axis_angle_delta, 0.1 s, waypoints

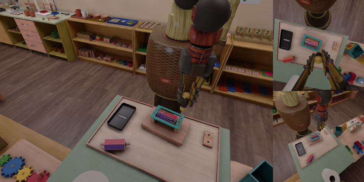R 421 139 938, 0 -1 -100, -33 95 0, 24. Camera 853 170 1312, -67 -36 -65, -47 88 0

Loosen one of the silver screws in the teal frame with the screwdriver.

position: 0.0 0.2 0.0; rotation: 0.00 0.00 -1.00 18.1; gripper: 1.5
